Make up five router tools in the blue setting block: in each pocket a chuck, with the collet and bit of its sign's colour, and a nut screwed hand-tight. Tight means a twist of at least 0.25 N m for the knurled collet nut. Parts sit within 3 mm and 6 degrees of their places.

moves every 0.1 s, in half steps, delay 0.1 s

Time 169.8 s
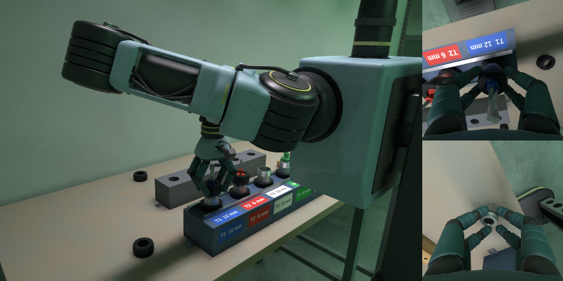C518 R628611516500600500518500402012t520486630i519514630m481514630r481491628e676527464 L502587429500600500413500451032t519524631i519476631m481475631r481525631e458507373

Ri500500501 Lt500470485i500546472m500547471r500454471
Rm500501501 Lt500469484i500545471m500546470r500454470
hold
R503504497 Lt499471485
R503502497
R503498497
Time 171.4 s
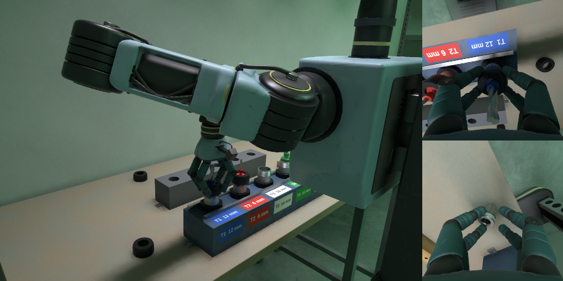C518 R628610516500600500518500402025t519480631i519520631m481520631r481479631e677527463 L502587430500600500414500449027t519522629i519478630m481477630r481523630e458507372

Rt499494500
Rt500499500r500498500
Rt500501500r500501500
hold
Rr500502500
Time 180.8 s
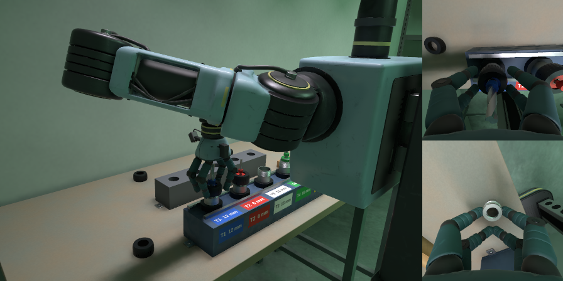C518 R626612516500600500522500402025t518479630i519520631m481505627r481495626e676527466 L502587430500600500563500577047t519532631i519468630m481468631r481532631e457509372

L501500496500350500500e502494501
L501500496500350500500
L500500497500350500500
L500500497500350500500
L500498497500348500500e502494501
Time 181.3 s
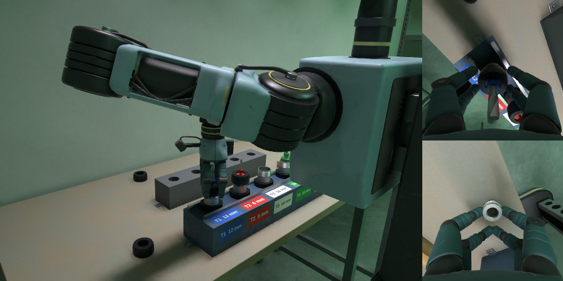C518 R626612516500600500522500402025t518479630i519520631m481505627r481495626e676527466 L502587430500600500479500598047t519532631i519468630m481468631r481532631e457509372

L500498497500348500500
L500498497500348500500
L500500497500350500500
L500500497500350500500t500494500i500505500m500506500r500494500e500496500
L500500497500350500500t500497500i500504500m500505500r500496500
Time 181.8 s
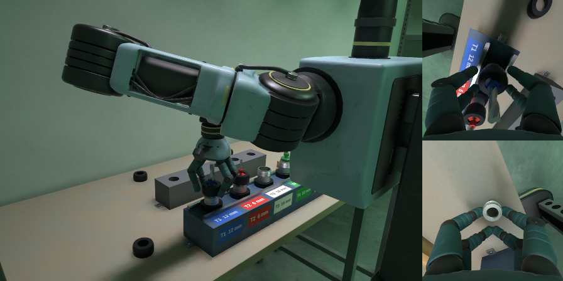C518 R626612516500600500522500402025t518479630i519520631m481505627r481495626e676527466 L502587430500600500403500525047t519532631i519468630m481468631r481532631e457508372

L500500497500356500500t500486497i500521495m500521495r500479495
L500500497500394500500t500495500i500504500m500505500r500496500
L500500497500438500500t500496501i500503501m500498501r500502501
Lt500492498i500513497m500514496r500486496
Lt500478491i500532486m500534485r500466485
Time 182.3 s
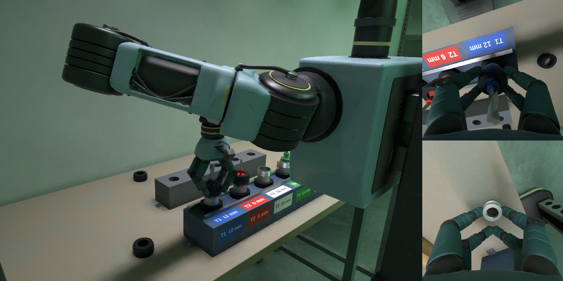C518 R626612516500600500522500402025t518479630i519520631m481505627r481495626e676527466 L502587430500600500411500454033t519525631i519475630m481475631r481525631e457508372

Lt500473487i500541477m500543476r500457476
Lt499473487i500541476m500542475r500457475
R500494497 L500498497500506500500t499472485i500544471m500545470r500454470
R500478497 L500498497500544500500e502496501
R500456497 L500498497500586500500m500544471
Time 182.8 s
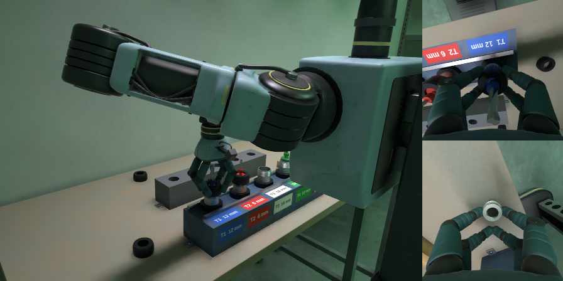C518 R626612516500600500522500402025t518479630i519520631m481505627r481495626e676527466 L502587430500600500412500452026t520521629i519479630m481478630r481523630e457508372

R497426497 L500498497500622500500
R492402494 L500498497500640500500e500500503
R485380487 L500498497500648500500
R474368481e504504485 L500498497500650500500
R460364473500500500500 L500498497500650500500
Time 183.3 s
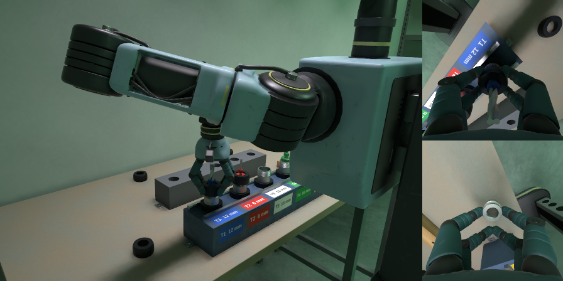C518 R625599516500600500522500402024t518479630i519520631m481505627r481495626e677527462 L502587430500600500402501521026t520520629i519479630m481478630r481522630e457508372

R444368464 L501498498502650501500
R429378454 L501498498502650501500
R415388446 L501498498502650501500
R403404439e471496570 L501498498500650500500e502500501
R394418431 L501498498502650501500
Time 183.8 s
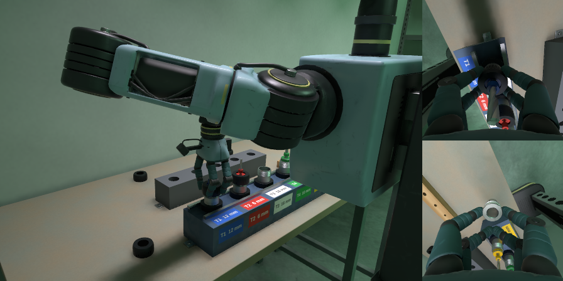C518 R614574509500600501522501402024t518479630i519520631m481505627r481495626e676527464 L502588430500600500464500593026t520520629i519478630m481478630r481522630e457509372

R386434427 L501498498502648501500
R380446422 L501498498502648501500t498473487m501544471
R376458421 L501498498500650500500e500498500
R374468420 L501498498500650500500
R371476418 L501498498500650500500
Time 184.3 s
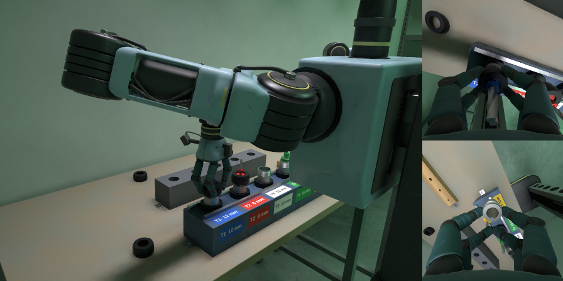C518 R593561496500600501522501402024t518479630i519520631m481505627r481495626e666523482 L502588430500600500559500581026t520520629i519478630m481478630r481522630e457510372

R371484418e364456600 L503498497501650498500
R371490415 L503498497501650498500
R371498415 L503498497501650498500e500500497
R372508416 L503498497501650498500
R374522417 L501498498501642498500
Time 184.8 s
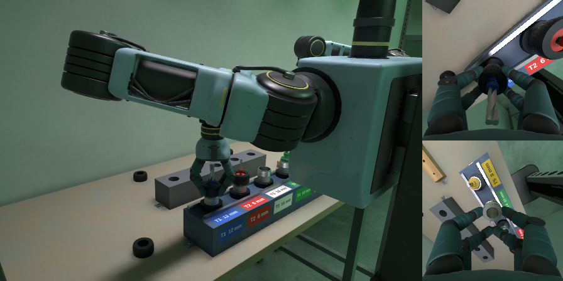C518 R568558481501600501522500402024t518479630i519520631m481505627r481495626e640516501 L502588430500600500600500495025t521520629i519478630m481479630r481522630e457510372

R383542422 L501498498501606498500i501543471m501543471r501456471
R395562429 L503498497500564500500i501543471m501543471r501456471
R419576444e391518506 Li501543471m501543471r501456471
R445580460e422526501 Li501543471m501543471r501456470
R471570476e460522501 Li501543471m501543471r501456470
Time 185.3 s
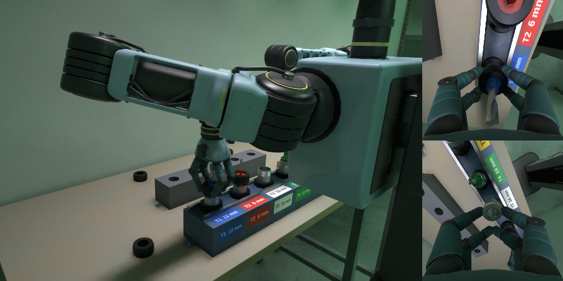C518 R546566468501600500522500402024t518479630i519520631m481505627r481495626e611514507 L502588430500600500576500435025t521520629i519478630m481479630r481522630e457510372

R487552487 L503498497t497474487i502543471m502543471r502456470
R495532493 Li502543471m502543471r502456470
Li502543471m502543471r502456471
Li502543471m502543471r502456471
Li502543471m502543471r502456471
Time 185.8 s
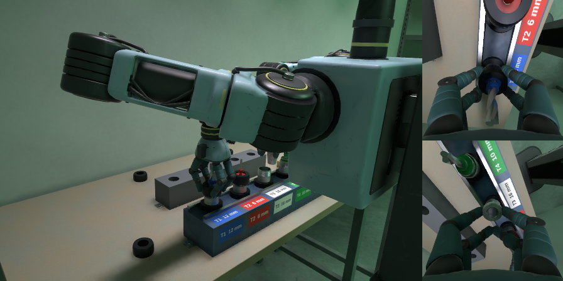C518 R542576465500600500522500402024t518479630i519520631m481505627r481495626e606518507 L502588430500600500575500434026t521520629i519478630m481479630r481522630e457510372

R503498497 Li502543471m502543471r502456471
Li502543471m502543471r502456471
Li502543471m502543471r502456471
Li502543471m502543471r502456471
L503498497501518498500i502544471m502543471r502456471e500494497
L503498497501548498500i502544471m502543471r502456471
L503498497500560500500t497474488i502544471m502543471r502456471
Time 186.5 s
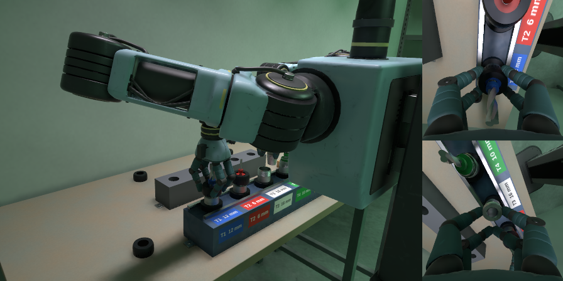C518 R542576465500600500522500402024t518479630i519520631m481505627r481495626e606517507 L502588430500600500571500429026t521520629i519478630m481479630r481522630e457510372

Ri500470486m500486492 L503498497500550500500i502544471m502543471r502456471
Li502544470m502543471r502456470
Li502544470m502543471r502455470
Li502544470m503543471r502455470
Li503544470m503543471r503455470
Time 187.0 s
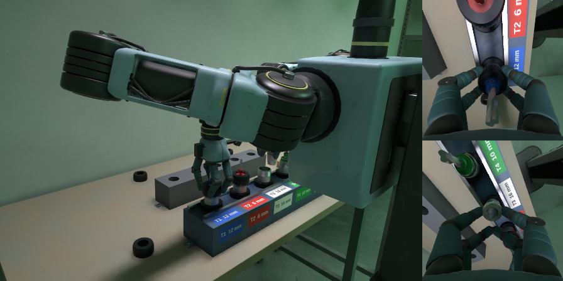C518 R542576465500600500522500402024t518479630i519520631m481505627r481495626e606517507 L502588430500600500556500417026t521520629i519478630m481479630r481522630e457510372

Li503544470m503543471r503455470
R498494496500498500500 Lt499486495i502526489m502525489r502474489
R494486495500496500500 Lt500499500i500499500m500501500r500500499
R482484490500494500500 L503496497t500502500i500498500m500498500r500502500
R470490486500494500500 Lt499504500i500496500m500496500r500504500
R469502485500492500500 L501496498500484500500t499508500i500494500m500492500r500507500
R476510488500492500500 L501496498500450500500t499510501i500493500m500492500r500508500
